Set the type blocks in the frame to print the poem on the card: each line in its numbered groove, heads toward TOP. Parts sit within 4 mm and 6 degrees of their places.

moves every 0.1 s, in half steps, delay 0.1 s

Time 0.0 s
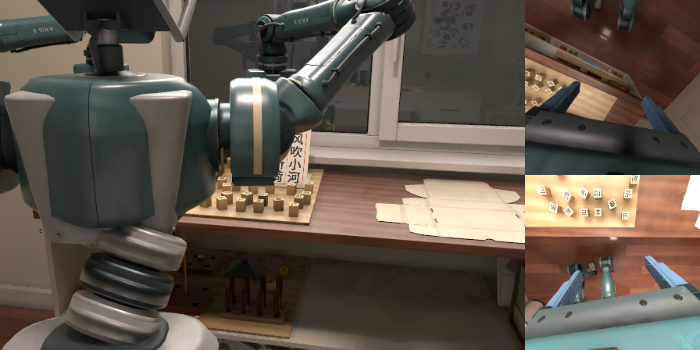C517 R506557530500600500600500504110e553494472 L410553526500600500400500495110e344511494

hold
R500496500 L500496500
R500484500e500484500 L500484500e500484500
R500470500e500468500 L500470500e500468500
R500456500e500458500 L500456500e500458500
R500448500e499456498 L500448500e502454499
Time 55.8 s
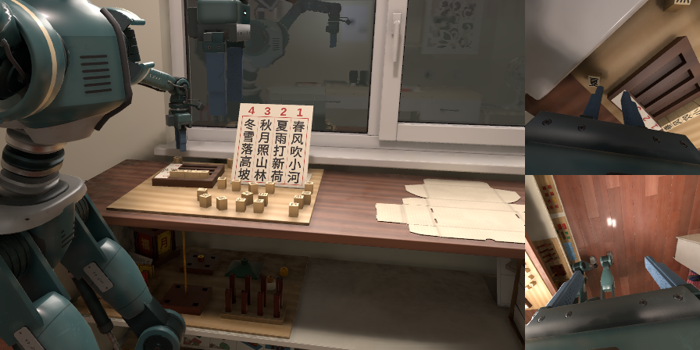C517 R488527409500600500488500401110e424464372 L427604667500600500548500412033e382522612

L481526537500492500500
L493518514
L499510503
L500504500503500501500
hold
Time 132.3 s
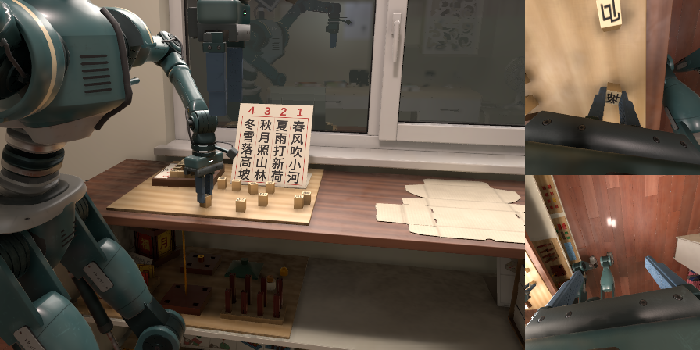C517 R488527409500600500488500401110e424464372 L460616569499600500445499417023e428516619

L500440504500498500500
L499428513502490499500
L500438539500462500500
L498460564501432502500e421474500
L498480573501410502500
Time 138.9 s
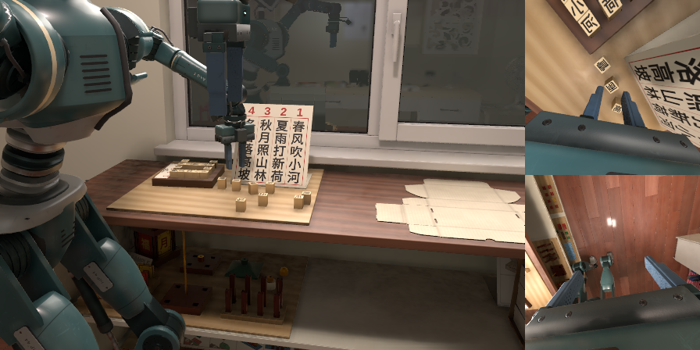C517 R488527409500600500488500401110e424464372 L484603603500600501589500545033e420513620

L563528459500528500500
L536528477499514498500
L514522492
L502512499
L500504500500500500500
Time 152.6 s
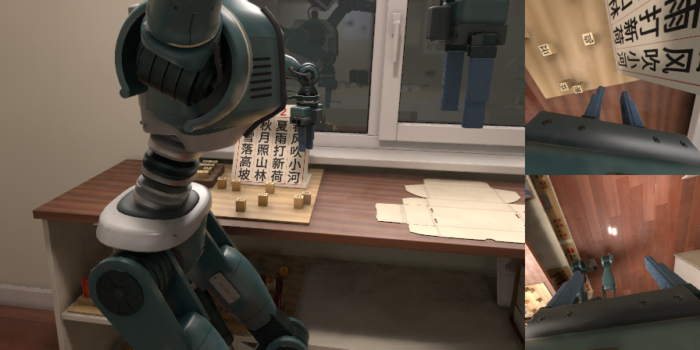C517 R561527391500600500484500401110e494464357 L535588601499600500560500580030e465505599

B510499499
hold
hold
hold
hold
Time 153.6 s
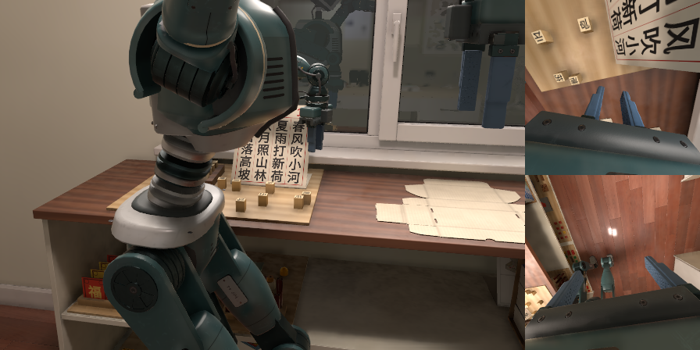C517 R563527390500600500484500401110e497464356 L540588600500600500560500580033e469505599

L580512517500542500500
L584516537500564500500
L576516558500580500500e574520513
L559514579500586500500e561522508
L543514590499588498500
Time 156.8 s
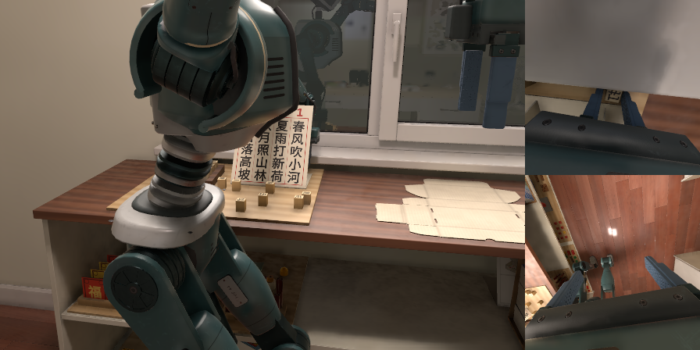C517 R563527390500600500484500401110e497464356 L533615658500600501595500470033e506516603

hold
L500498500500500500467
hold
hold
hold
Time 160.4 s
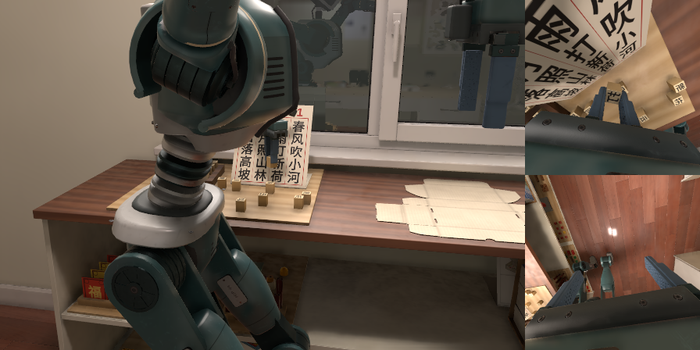C517 R563527390500600500484500401110e497464356 L506598607499600501548501412023e455491589

hold
B498500500
B491500500
B477501499
B462501498
B450501498
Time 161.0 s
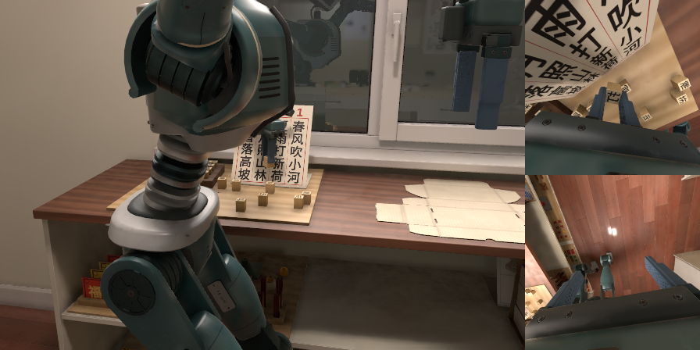C517 R559528390500600500484500401110e493464357 L502598608499600501548501412023e451491590

B445501498
B446501498
B453501498
B464501499
B480501500
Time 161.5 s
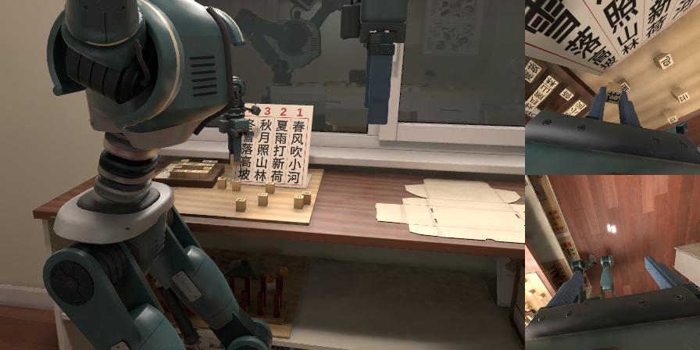C517 R529527395500600500483500401110e461464362 L474598613499600500547501412023e422491595

hold
hold
hold
hold
hold
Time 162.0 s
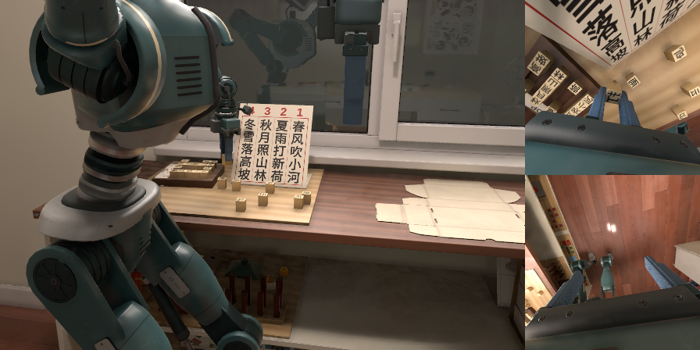C517 R527527396500600500483500401110e460464362 L472598613499600501547501412023e421491596

hold
hold
L487500506500496500500e504488498
L472500515500486500500e509474496
L451502527500458500500e522454495
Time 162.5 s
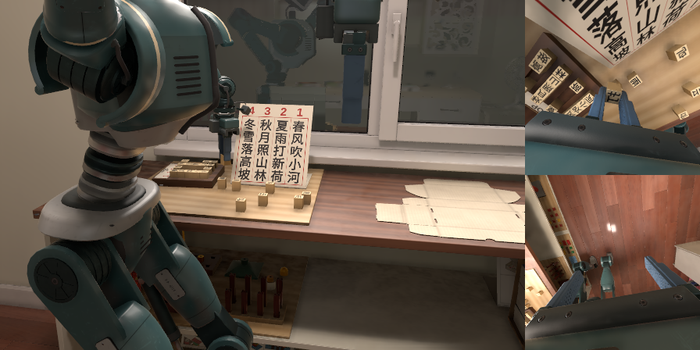C517 R526527396500600500483500401110e460464362 L469598615499600500551501414023e421488595

L432504535500430500500e532446494
L420504542500414500500e536452497
L418504546500412500500e514476496
L423510543500420500500
L433518537500432500500
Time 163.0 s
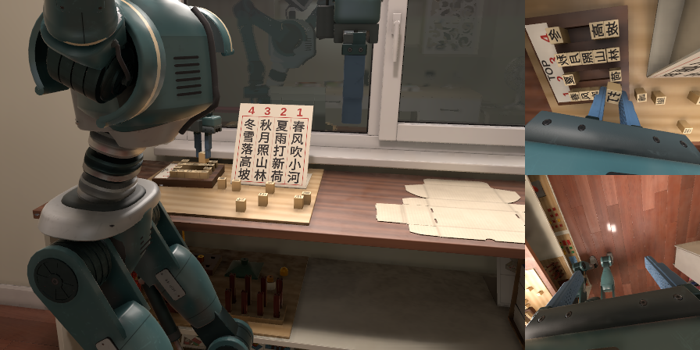C517 R526527396500600500483500401110e460464362 L448599626499600500595501469023e425480594

L458522523500460500500
L481520511500484500500
L496512502
hold
hold
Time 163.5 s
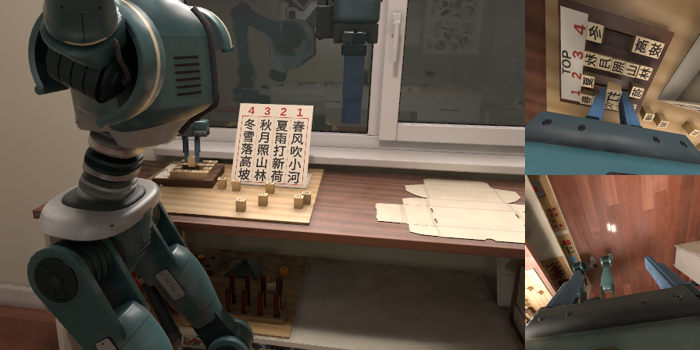C517 R526527396500600500483500401110e460464362 L443603629500600500599500488023e424484595

hold
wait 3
L500508500
L500514500503502501500
L500520500
L500522500
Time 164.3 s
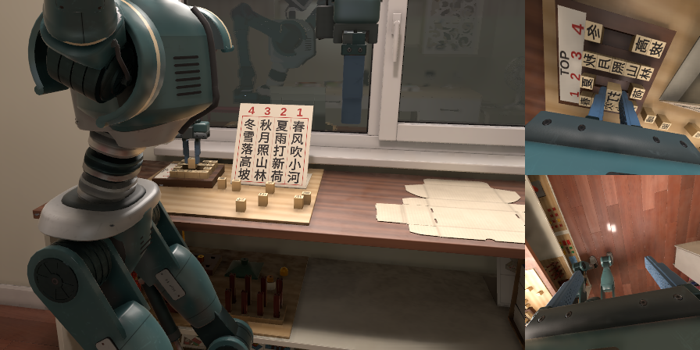C517 R526527396500600500483500401110e460464362 L443606629499600501599501486023e425485596

L500522500
L500518500
L502516499
L500516500
L498514501
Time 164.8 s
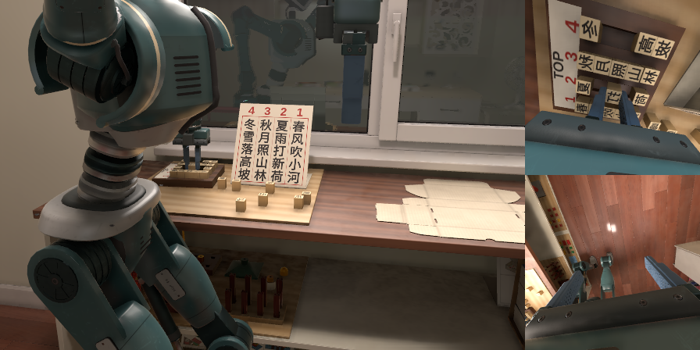C517 R526527396500600500483500401110e460464362 L443611628499600501599501486023e427489599

L500512500
L500508500
hold
hold
L500500500500500500510
L500500500500500500507
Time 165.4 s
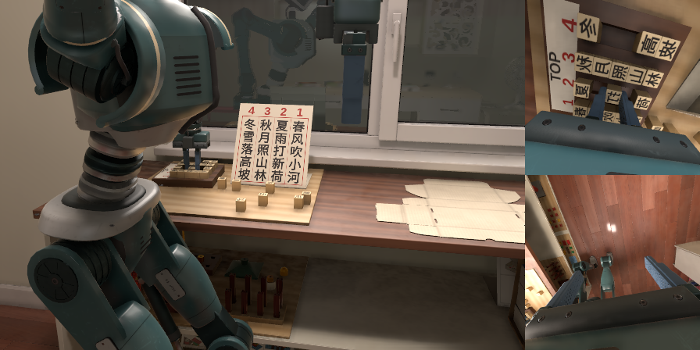C517 R526527396500600500483500401110e460464362 L443612629499600501599501486023e427490599

hold
hold
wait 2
L500486500
L502472499
L506460495500504500500
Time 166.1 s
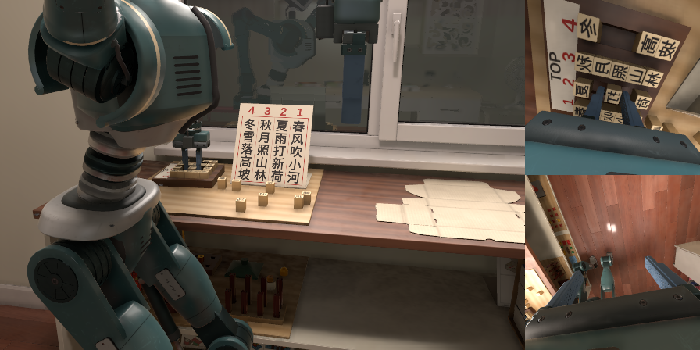C517 R526527396500600500483500401110e460464362 L443611629499600501599501486030e427487598

L517458488500512500500e492468482
L535468476500538500500
L555480462500568500503
L565492455498586501500
L567498454498590501500e532492512
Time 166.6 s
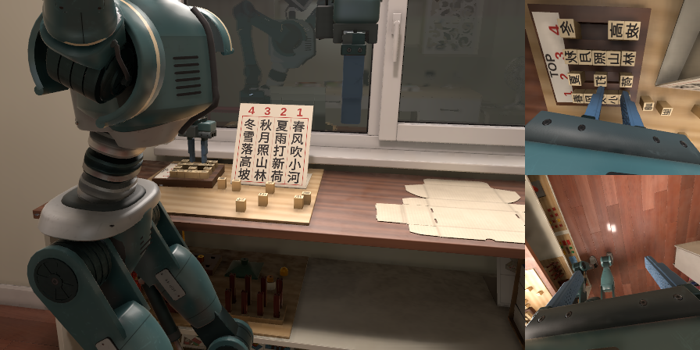C517 R526527396500600500483500401110e460464363 L452602622499600501588501453033e430480597

L567500454498592501500e530498513
L567500454500592500500e533502514
L567502454500592500500e533506516
L565506455497588499500
L560516458497576499500
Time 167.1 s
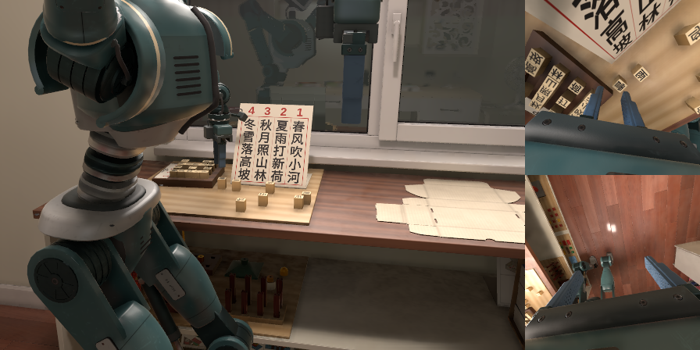C517 R526527396500600500483500401110e460464362 L470603610499600501522501402033e439481601

L550526465498558501500
L530526480498532501500
L512520492
L502510499
hold
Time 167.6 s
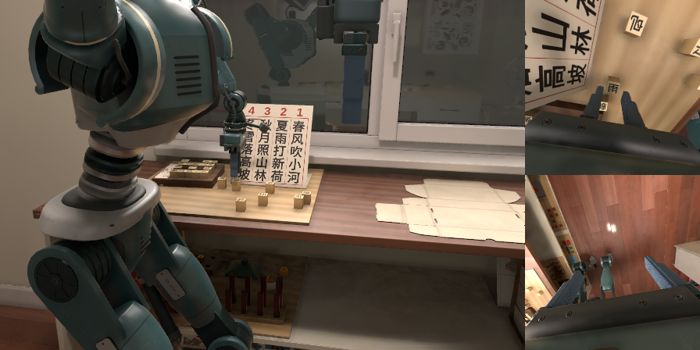C517 R526527396500600500483500401110e460464362 L479608605498600500486500401033e446486605

hold
hold
hold
L501510502
L503520501
L503528501
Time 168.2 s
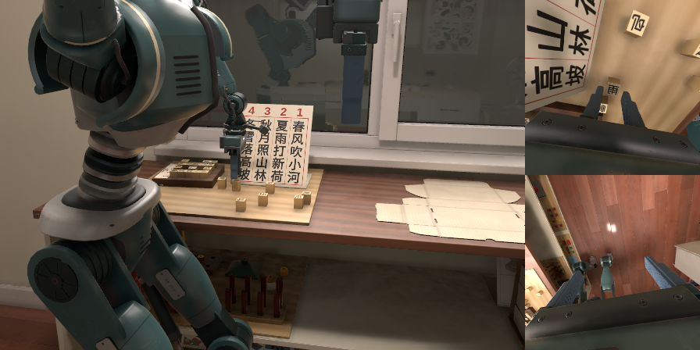C517 R526527396500600500483500401110e460464362 L479610605499600500487500401033e447487605

L501530502
L500526500
L500518500
hold
L500502500
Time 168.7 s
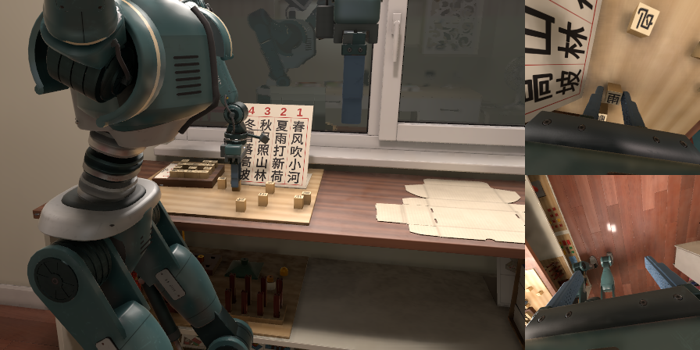C517 R526527396500600500483500401110e460464362 L479616605498600500487500401033e451492607

hold
L500500500502500499467
hold
hold
hold
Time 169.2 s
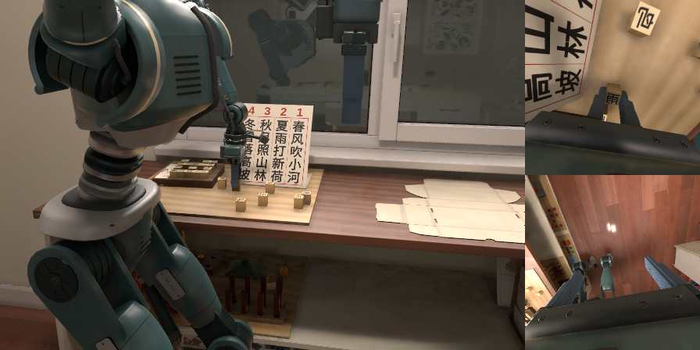C517 R526527396500600500483500401110e460464362 L479616605499600501487500401023e451492607

hold
hold
L500484500e484492494
L500466500
L498442501500496500500
L493430503498488501500
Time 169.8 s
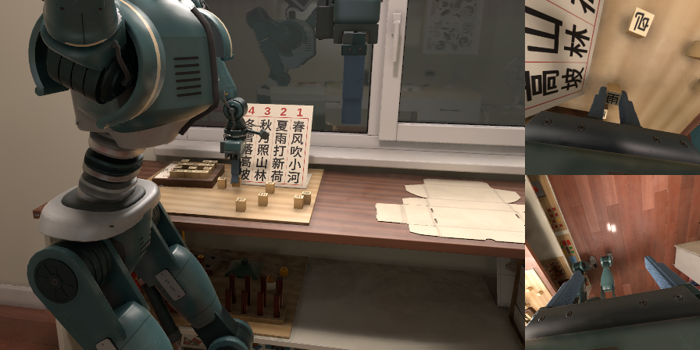C517 R526527396500600500483500401110e460464363 L479609605499600501488501401023e446487605

L479438512498462501500
L467458519500432500500e455468474
L460478524500412500500e462480480
L459490525499406503500e474488485
L459496525499404503500e482490488
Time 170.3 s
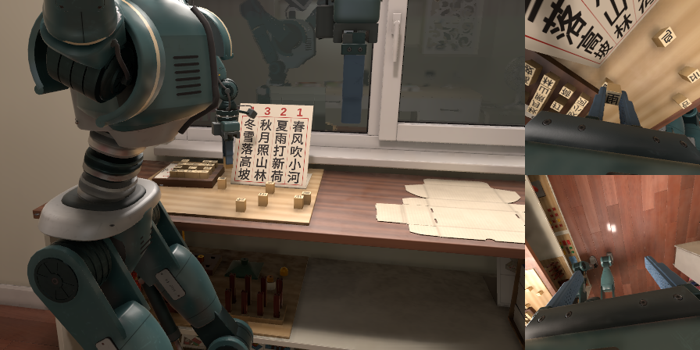C517 R526527396500600500483500401110e460464362 L471599610499600499548500412023e436479598

L459498527501404502500e486490489
L459500525501404502500e487492490
L457500526501406502500
L459500525501406502500
L459500525501404502500
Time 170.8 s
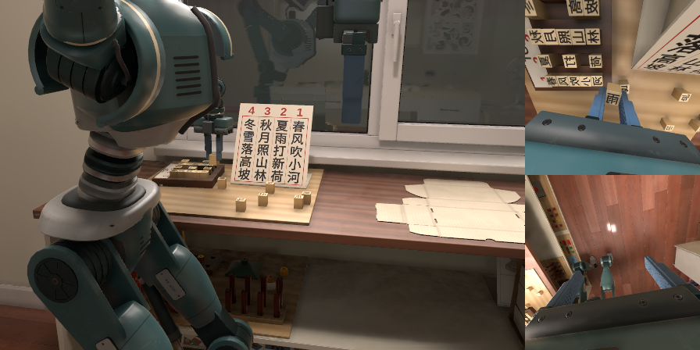C517 R526527396500600500483500401110e460464362 L460599616499600499598501481023e433477596

L459500525501404502500
L459500527500406500500e489498494
L459500525501406502500e489500494
L459500525501404502500e495500498
L459502525501404502500
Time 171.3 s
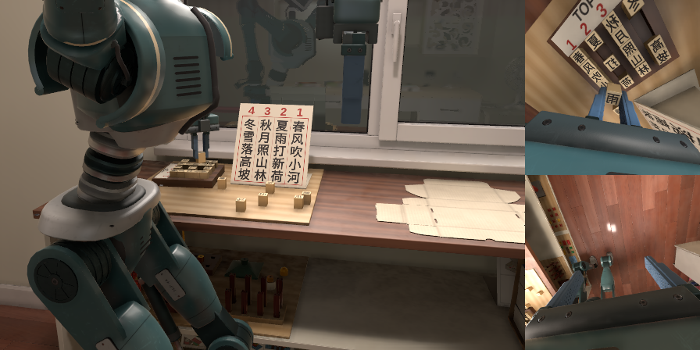C517 R526527396500600500483500401110e460464362 L450598622500600499582501557023e432476595

L457504526501406502500
L456510529501412502500
L454514529500422500500
L467520519500452500500
L484520509501482502500
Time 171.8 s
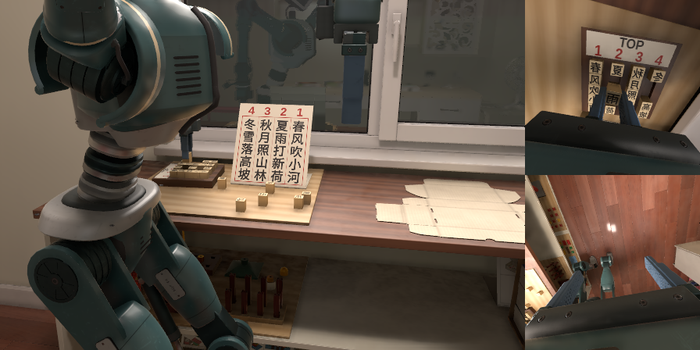C517 R526527396500600500483500401110e460464362 L437601630500600499515501599023e431479597

L495514504501496502500
hold
L499500498
hold
hold
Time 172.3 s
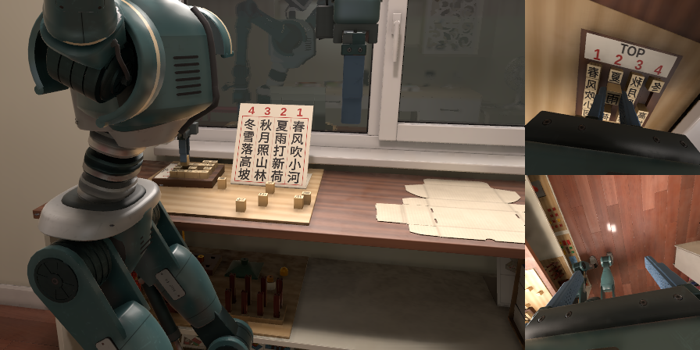C517 R526527396500600500483500401110e460464362 L437603630500600500513500599023e432481598

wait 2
L502502499
L504506498502502499500
L502508499
L502510499
L500514500
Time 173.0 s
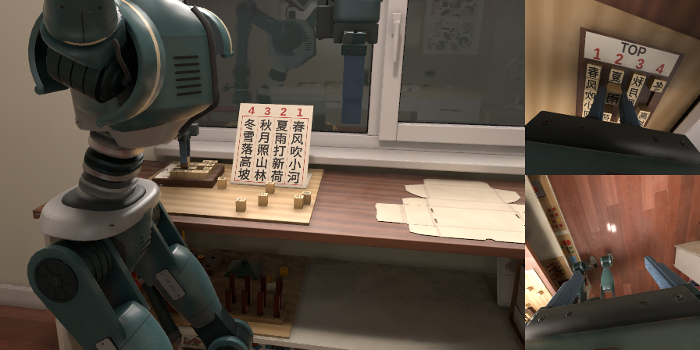C517 R526527396500600500483500401110e460464362 L437604630500600500514500599023e432481598

L500518500
L500522500
L500522500
L502520499e495518504
L500516500e495516504
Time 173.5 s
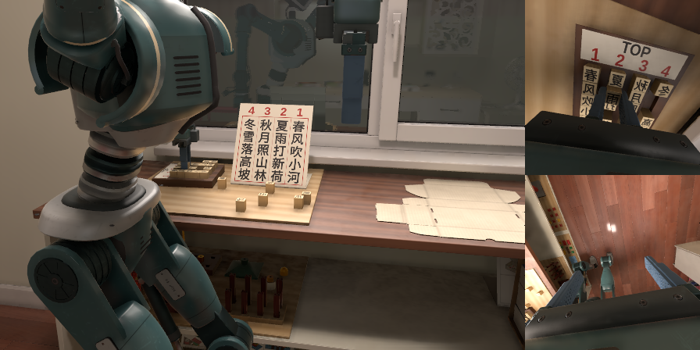C517 R526527396500600500483500401110e460464362 L437610630500600500514500599023e432486600

L500516500
L500514500
L500508500
L500502500
hold
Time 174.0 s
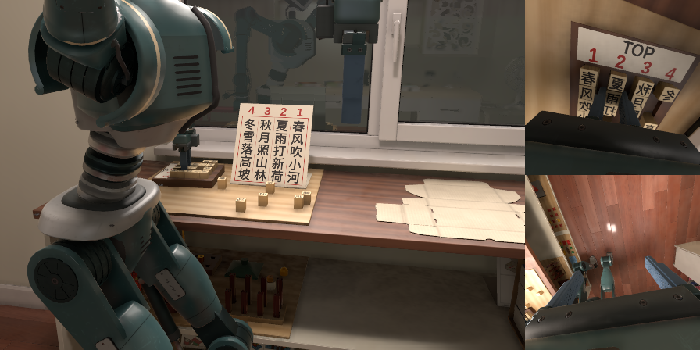C517 R526527396500600500483500401110e460464362 L437613630500600500514500599023e432488601

hold
L500500500500500500510
L500500500500500500507
hold
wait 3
L500484500
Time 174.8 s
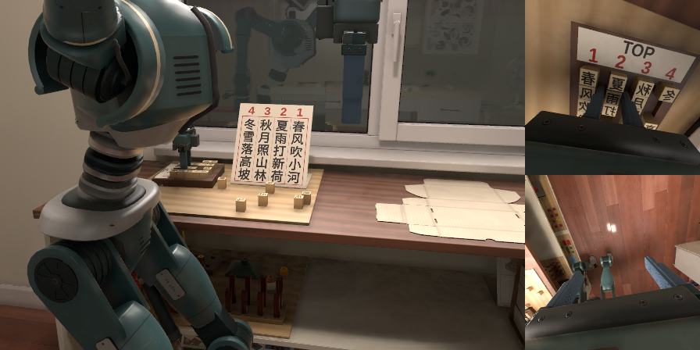C517 R526527396500600500483500401110e460464362 L437613630500600500514500599030e432488601

L502466499
L510456493500502500500
L525460487500512500500
L554472474500540500500
L580484460500570500503
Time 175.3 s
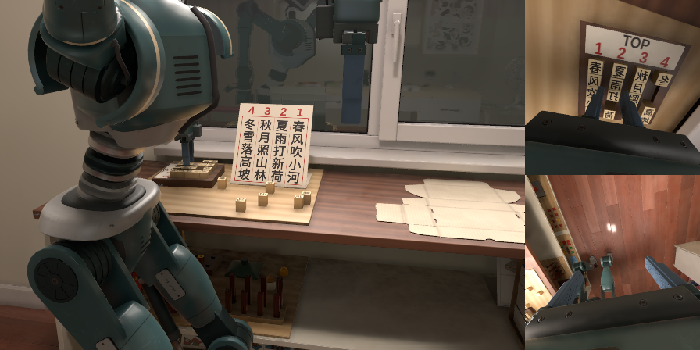C517 R526527396500600500483500401110e460464362 L441604628500600501521499598030e434481599

L596494450500590500500e559482509
L600500449498600501500
L600502449497602499500
L597502448499602498500
L596500446499602498500e572496505
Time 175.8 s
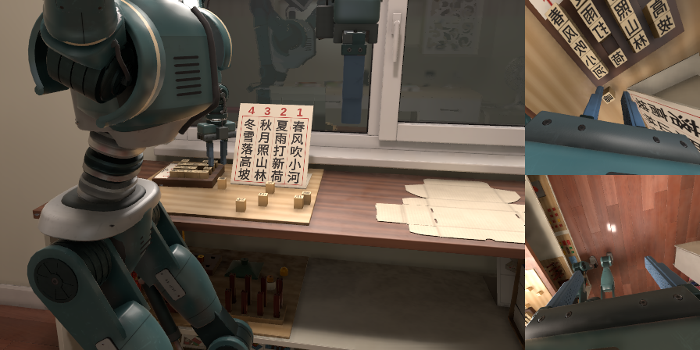C517 R526527396500600500483500401110e460464363 L470603614500600500592500539033e455475601

L595500444500598500500e561502503
L598500445500578500500e550508504
L597500443499554498500
L596500441499528498500
L596498440
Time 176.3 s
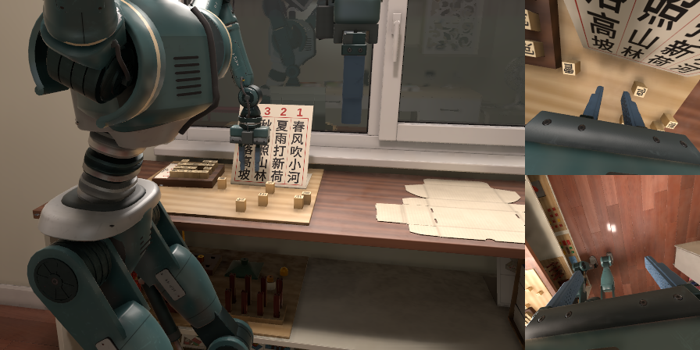C517 R526527396500600500483500401110e460464363 L493603601499600500598501479033e466477602

L595498438
L595500438500500500500
L595502438
L593504439
L583514445
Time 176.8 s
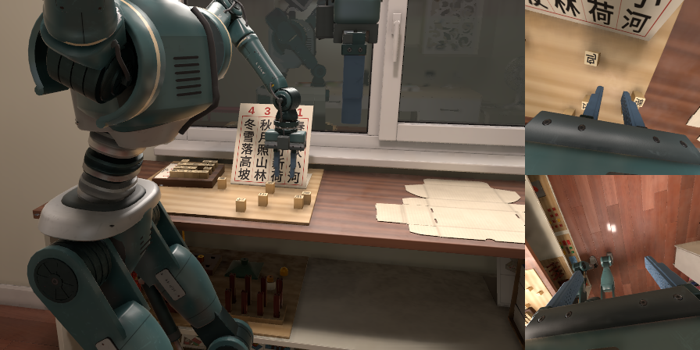C517 R526527396500600500483500401110e460464363 L521603582499600500597501478033e474496608

L567526454
L542528472
L517524488
L502514499
hold
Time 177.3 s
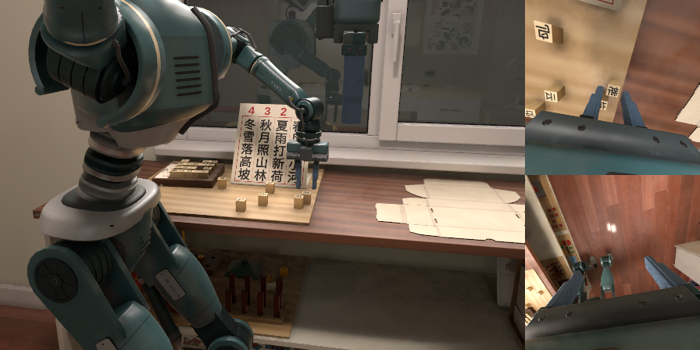C517 R526527396500600500483500401110e460464362 L531609576499600500598501478033e478513609

hold
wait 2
L501508497
L503516497
L501526497
L500528500
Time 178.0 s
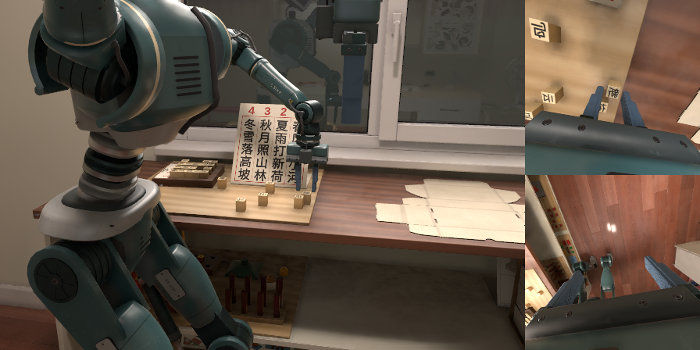C517 R526527396500600500483500401110e460464362 L531611575499600500597501478033e478516609

L500524500
L500514500
L500508500
hold
L500500500
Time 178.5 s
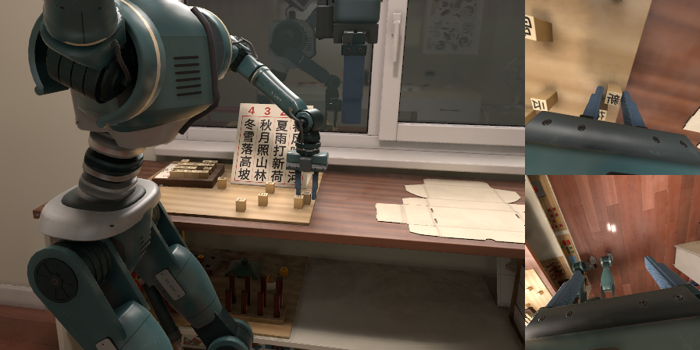C517 R526527396500600500483500401110e460464362 L531616575499600500597501478033e479519608

L500498500500500500467
hold
hold
hold
hold
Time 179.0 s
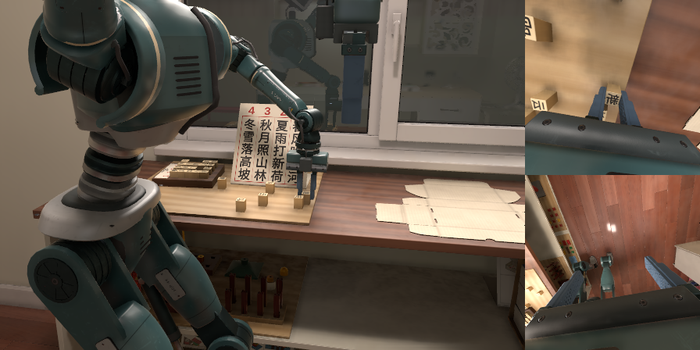C517 R526527396500600500483500401110e460464362 L531616575499600500597501478023e479519608

hold
L500486500
L500468500
L498444501
L491430504500498500500
L471434518500490500500
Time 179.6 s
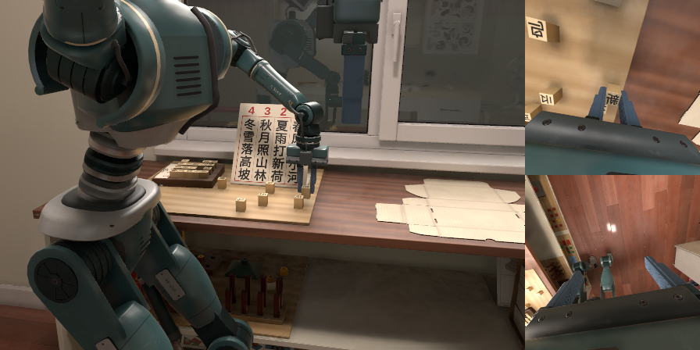C517 R526527396500600500483500401110e460464362 L531609575499600500598501478023e478513609

L447452533500480500500
L426474546500464500500
L417490555498450501500e465412481
L412498559499442503500
L412500557501442502500
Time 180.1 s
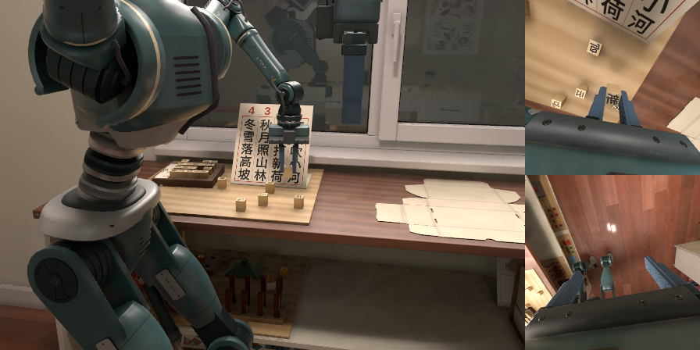C517 R526527396500600500483500401110e460464362 L514598586500600500600500509023e469484605

L412502557501442502500
L413500556500442500500
L414500558500442500500
L414500558501442502500
L414500558501442502500
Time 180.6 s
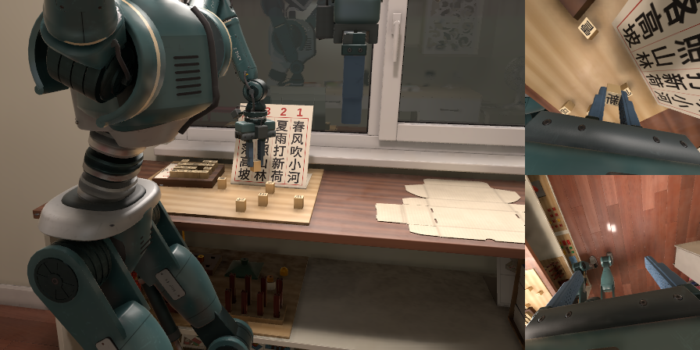C517 R526527396500600500483500401110e460464362 L492598600500600500584500554023e463474601

L414500558502442499500e445496494
L412500559500442500500
L413500561501444502500
L412500559501444502500
L414502558500448500500
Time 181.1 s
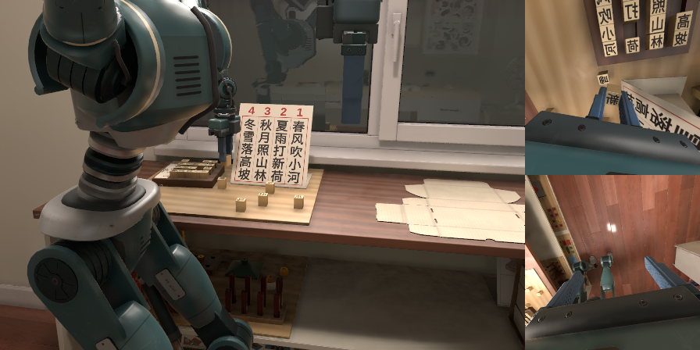C517 R526527396500600500483500401110e460464362 L467598617500600500540500592023e445474598

L421508553500460500500e431526494
L431516546500474500500
L456520529501488502500
L480518513501496502500
L495512504
